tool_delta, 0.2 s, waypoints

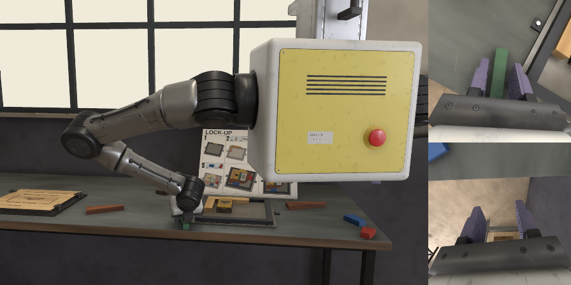R 587 314 1189, -10 99 0, -4 0 100, 49. L -100 409 1048, -20 68 70, 96 0 28, 35. Base. Camera 1288, 0 15 99, 100 -1 0

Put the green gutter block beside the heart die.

R500500500 L500500501500500500465 B500500500
